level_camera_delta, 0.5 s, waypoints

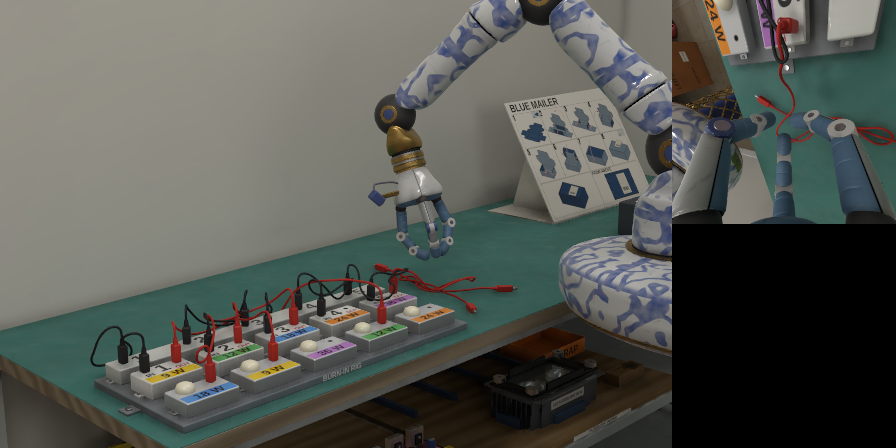R 163 504 1812, 25 93 -27, -6 30 95, 20, tips 0 -20 145, 14 8 144, -16 9 144. Base. Camera 599, 0 24 97, 100 2 0

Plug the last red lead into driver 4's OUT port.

R544526483460500514490t500502500i497498500m503498500 B500500500
